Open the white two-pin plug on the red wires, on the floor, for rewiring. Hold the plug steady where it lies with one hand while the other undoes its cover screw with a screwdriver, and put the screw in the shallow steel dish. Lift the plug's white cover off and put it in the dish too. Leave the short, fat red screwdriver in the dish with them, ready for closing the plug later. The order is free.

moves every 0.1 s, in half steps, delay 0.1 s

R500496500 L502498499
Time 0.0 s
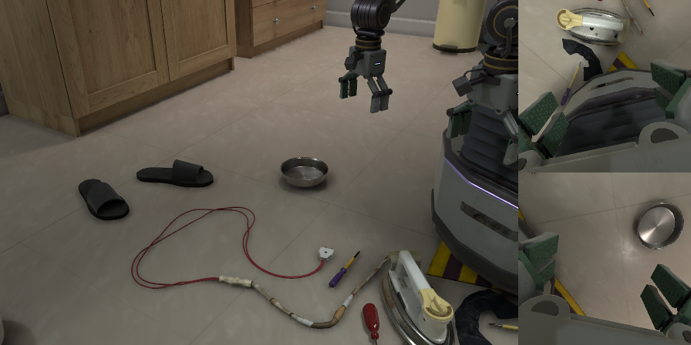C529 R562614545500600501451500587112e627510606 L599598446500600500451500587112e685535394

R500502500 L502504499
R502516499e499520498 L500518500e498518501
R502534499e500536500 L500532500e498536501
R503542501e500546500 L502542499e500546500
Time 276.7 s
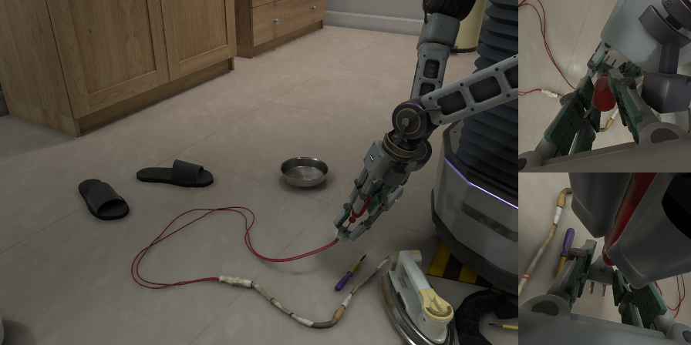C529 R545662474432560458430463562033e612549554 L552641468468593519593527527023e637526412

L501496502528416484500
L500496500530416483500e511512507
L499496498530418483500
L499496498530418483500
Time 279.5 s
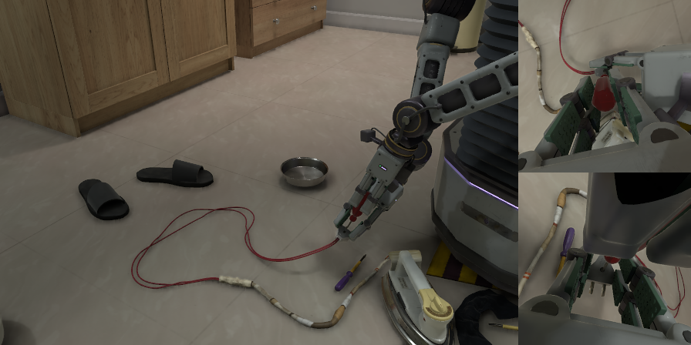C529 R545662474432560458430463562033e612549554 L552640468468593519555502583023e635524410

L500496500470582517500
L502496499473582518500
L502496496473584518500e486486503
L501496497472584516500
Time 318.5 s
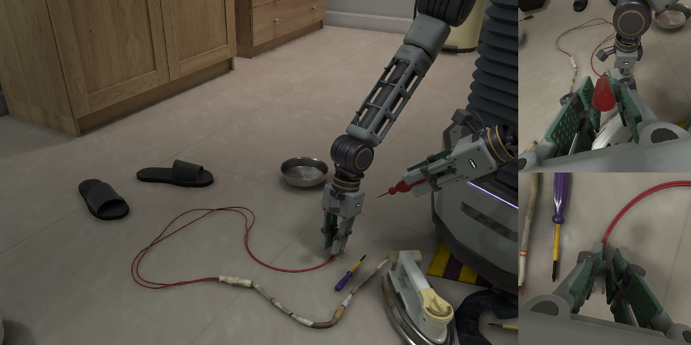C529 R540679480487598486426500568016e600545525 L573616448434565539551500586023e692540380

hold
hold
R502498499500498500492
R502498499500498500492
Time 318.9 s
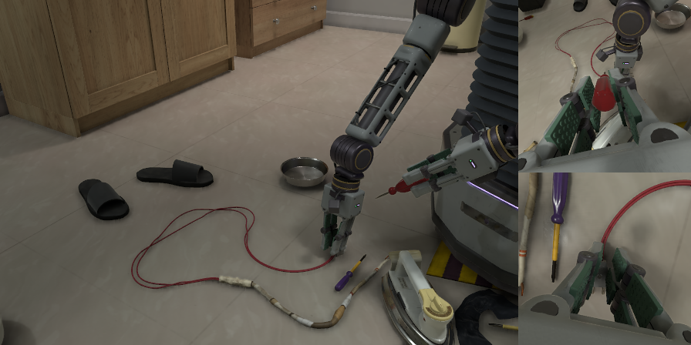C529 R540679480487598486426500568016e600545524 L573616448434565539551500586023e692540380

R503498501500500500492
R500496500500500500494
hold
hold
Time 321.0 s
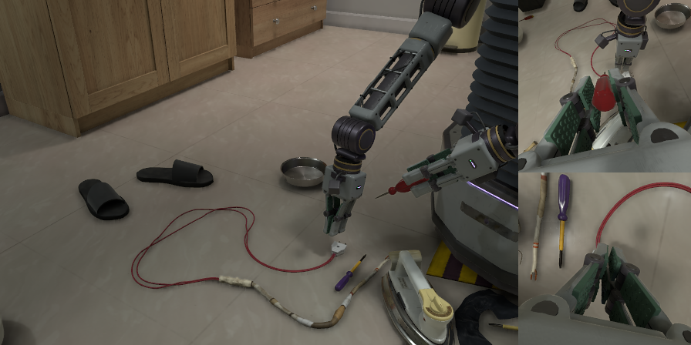C529 R539668485486598486430500572004e609549540 L573616448434565539551500586023e692540380

R491480593499534498500
R488480597500536500500
R489478598500536500500
R491478597500536500500
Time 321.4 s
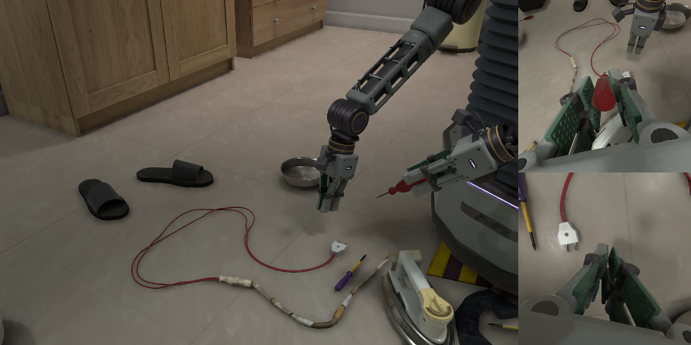C529 R537665502484598490448500585004e615550553 L573616448434565539551500586023e692540380

R489480598500536500500
R489484598500536500500
R488488599500536500500
R489492598500536500500
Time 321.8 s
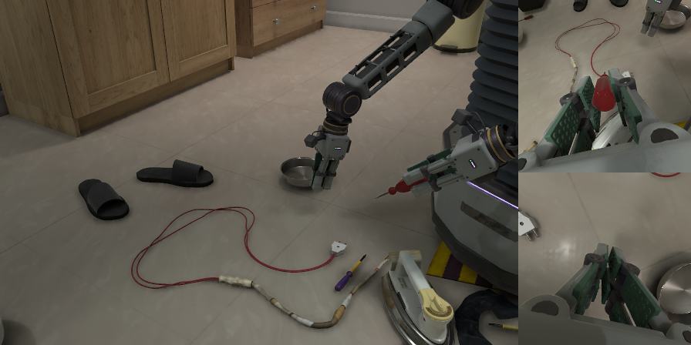C529 R535661526481598495476501597004e621548564 L573616448434565539551500586023e692540380

R489494598500536500500
R490496600502536499500
R488496599503538501500
R489498598501538502500
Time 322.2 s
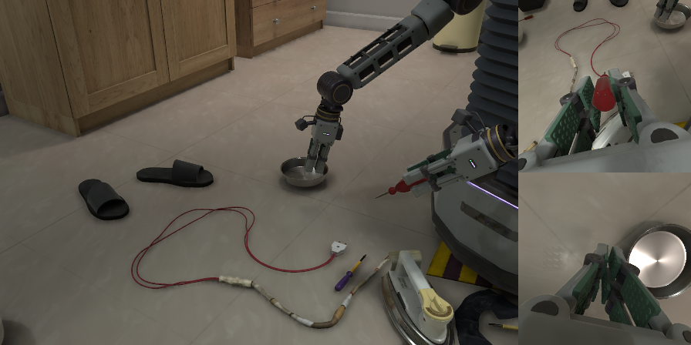C529 R532660548481598500503501600004e623547569 L573616448434565539551500586023e692540380

R490496596500534500500
R491496588500530500500
R492496567500524500500
R496496541501516502500
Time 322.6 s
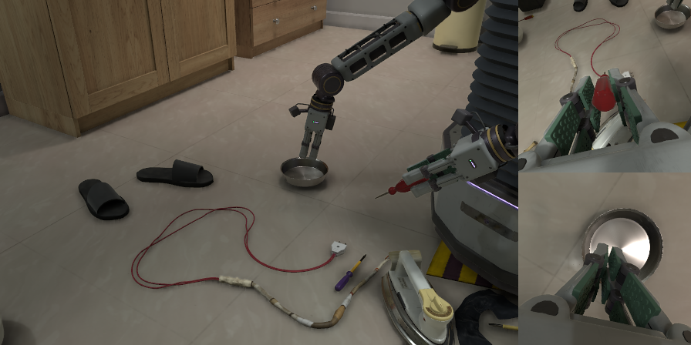C529 R530660568482598504528501596004e623545573 L573616449434565539551500586023e692540380

R498496520503508501500
hold
hold
hold
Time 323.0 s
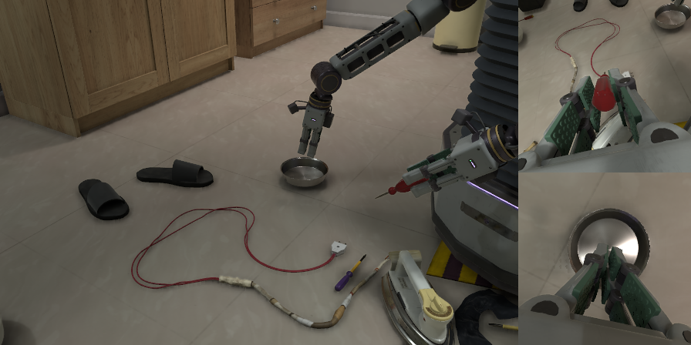C529 R530660572482598506533500594004e622545573 L573616448434565539551500586023e692540380

hold
R503504498
R505514497
R509526495
R510536494
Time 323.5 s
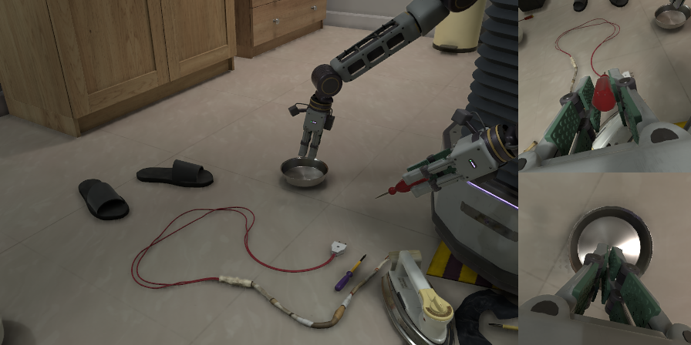C529 R531663571482598506533500594004e621545572 L573616448434565539551500586023e692540380

R510538494
R505534497
R502530499
R500528500
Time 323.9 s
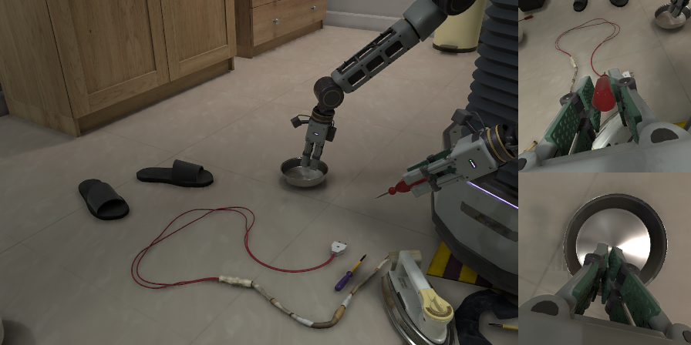C529 R532671570482598506533500595004e617546567 L573616448434565539551500586023e692540380

R500520500
R500510500
R500502500
hold
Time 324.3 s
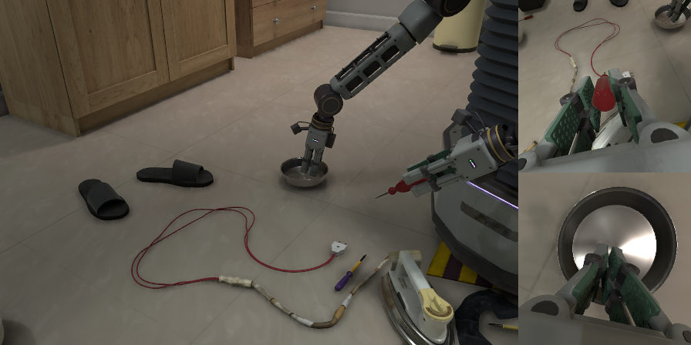C529 R532676570482598506533500595004e612546563 L573616448434565539551500586023e692540380

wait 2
R503500501
R501504502
R501506502
R500506500
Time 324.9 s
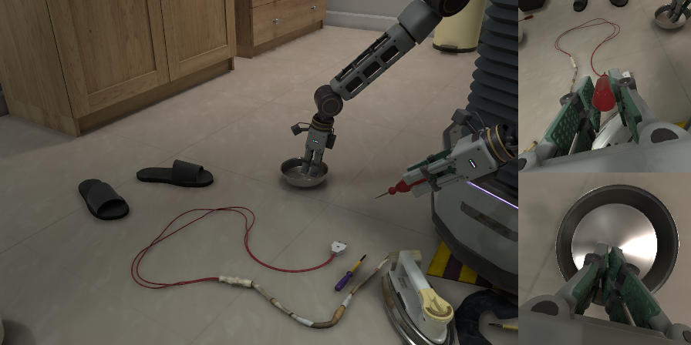C529 R533677570482598506533500595004e611546563 L573616448434565539551500586023e692540380

R500506500
R500504500
R500496500
hold
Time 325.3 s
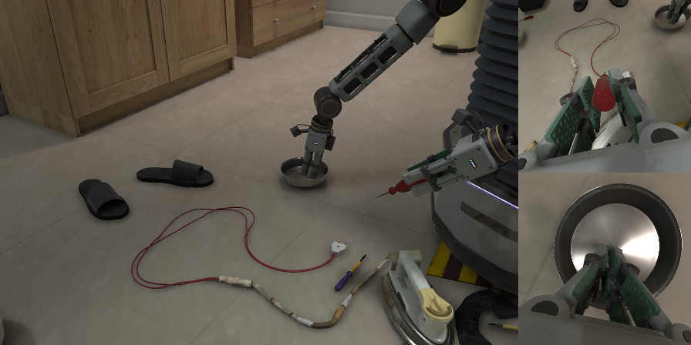C529 R532678570482598506533500595004e608546561 L573616448434565539551500586023e692540380

R500496500
hold
hold
hold
R502496499500500500510
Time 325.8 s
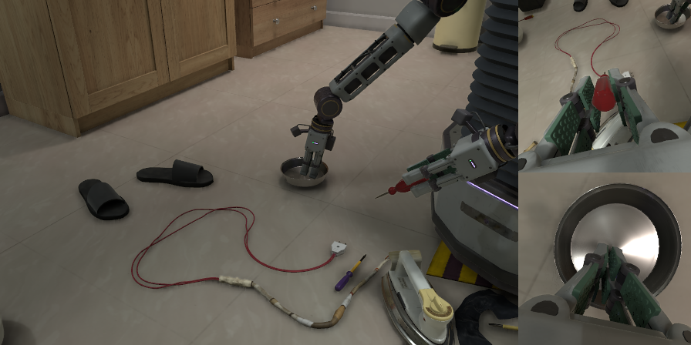C529 R532678570482598506533500595004e609546562 L573616449434565539551500586023e692540380

hold
hold
hold
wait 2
R500486500
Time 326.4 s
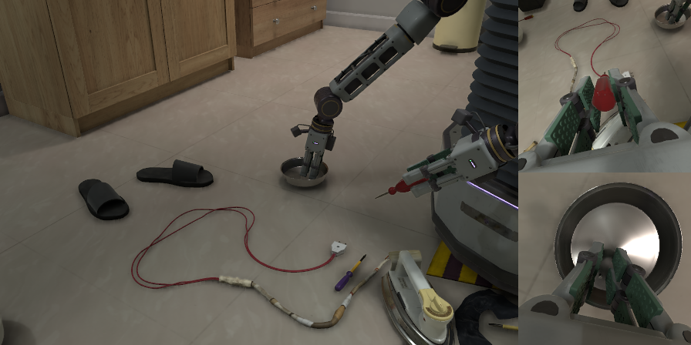C529 R532678570482598506533500595016e609546562 L573616448434565539551500586023e692540380

R500474500
R502456499
R503442494500498500530
R502444480500492500500
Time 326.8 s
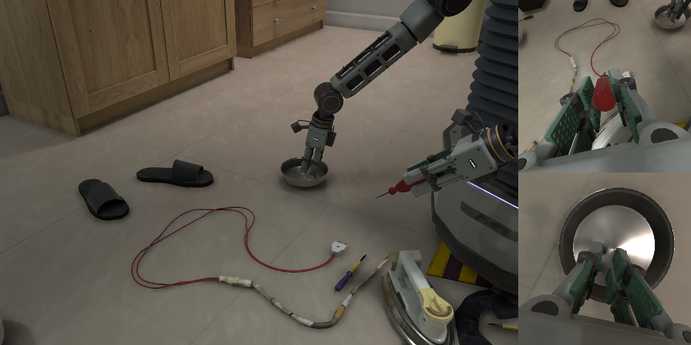C529 R532673570482598506533500595016e615546566 L573616449434565539551500586023e692540380

R502454464500484500500
R507470443500474500500
R509480428500468500500
R512488420500464500500
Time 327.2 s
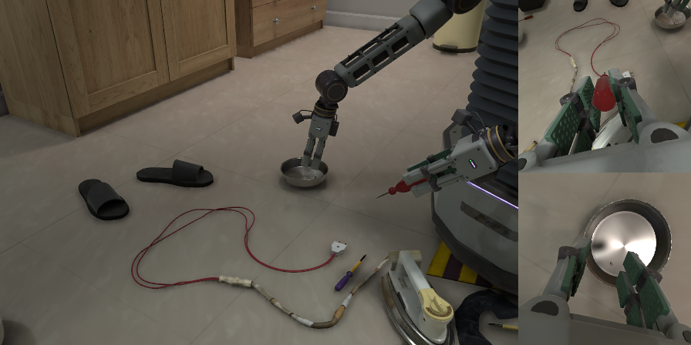C529 R533664563481598504521500598046e623546571 L573616448434565539551500586023e692540380

R510488416498462501500
R511488418500462500500
R511488418500462500500
R511490418500462500500
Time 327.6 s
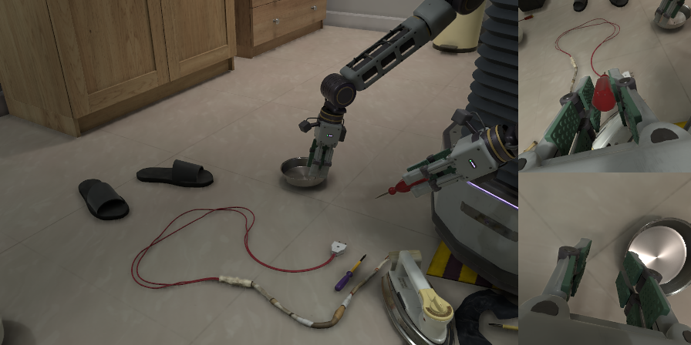C529 R535662547481598500498500600046e624547570 L573616448434565539551500586023e692540380

R509492419500464500500
R509498419498464501500
R511506418498462501500
R511514418498462501500
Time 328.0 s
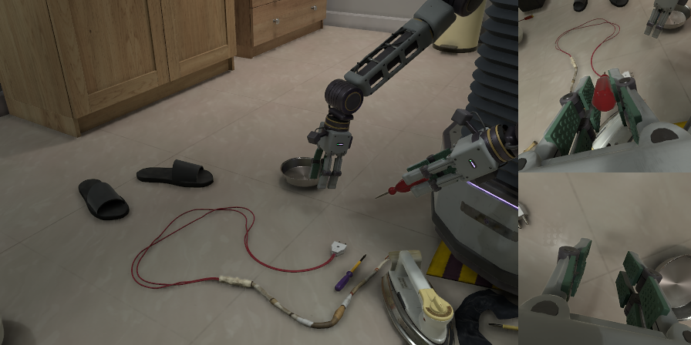C529 R537661527482598494467500594046e622548567 L573616448434565539551500586023e692540380

R509518419500462500500
R510522421500464500500
R509522419498464501500
R510522421498462501500
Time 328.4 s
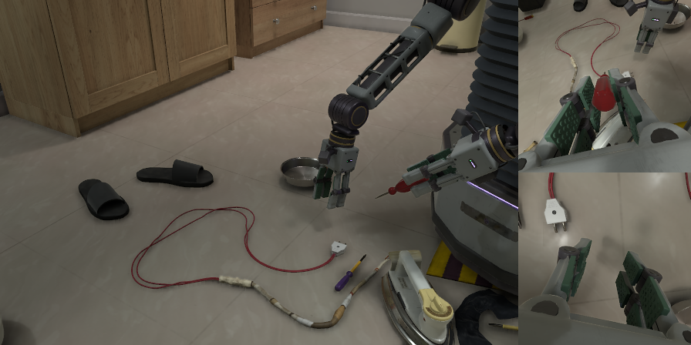C529 R539665512484598489444500583046e616549558 L573616448434565539551500586023e692540380

R508520422498462501500
R509520423500466500500
R508518429501468502500
R506512446499476503500
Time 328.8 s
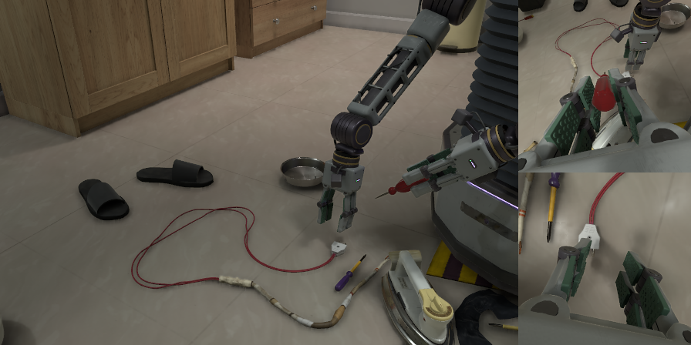C529 R541671492488598484422500562046e609549546 L573616448434565539551500586023e692540380

R505508465498484501500
R503502485500492500500
hold
hold
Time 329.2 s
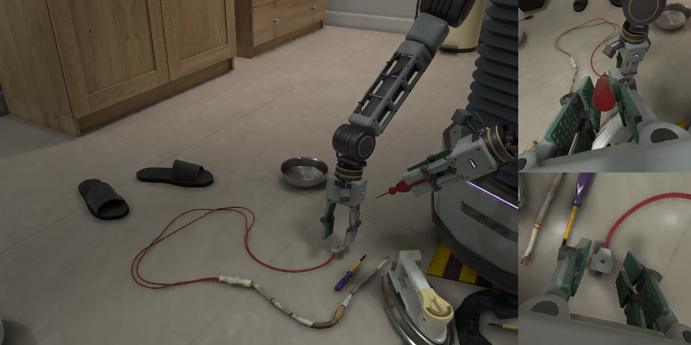C529 R542674483489598482414500551046e606548538 L573616448434565539551500586023e692540380

hold
R500500500
R500506500
R499512498
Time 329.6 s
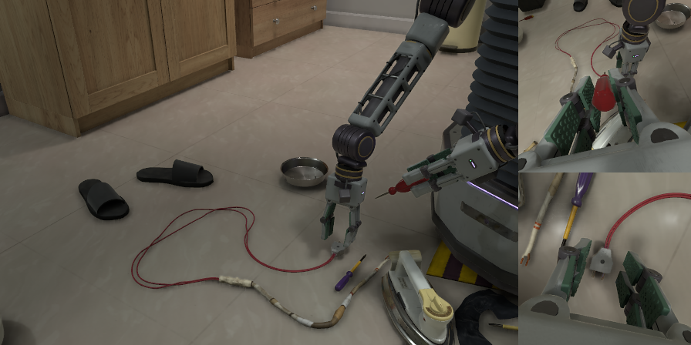C529 R542675483489598482414500551046e606548538 L573616448434565539551500586023e692540380

R500516500
R499516498
R498516501
R498510501
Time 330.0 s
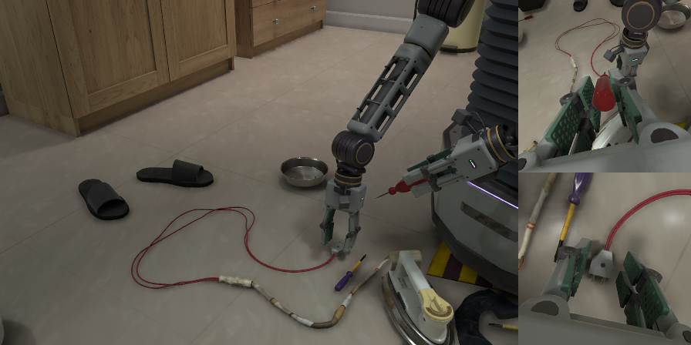C529 R542678483489598482414500551046e603547533 L573616448434565539551500586023e692540380

R500506500
hold
hold
hold
